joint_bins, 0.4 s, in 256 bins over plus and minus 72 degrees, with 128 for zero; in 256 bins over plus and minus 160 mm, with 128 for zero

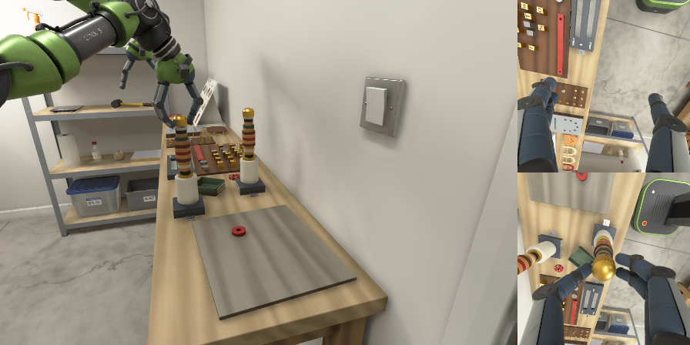R joints -43 38 76 -20 -79 -150, 581 200 247, -1 0 -100, -98 -20 1, 32, tips 0 -25 145, 12 25 146, -12 24 146. L joints 43 76 10 -29 -115 -48, 534 708 297, 0 0 -100, -100 0 0, 126, tips 0 75 145, 12 -74 147, -12 -74 147. Torso joints 780. Base. Camera 475 -524 383, 37 85 -36, 92 -40 0

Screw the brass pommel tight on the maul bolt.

130 127 130 138 130 114 67 128 126 128 128 129 128 128 128 128 128 129 127 128 129 128 255 128 128 128 128 128 128 128 128 128 128 128 128 128
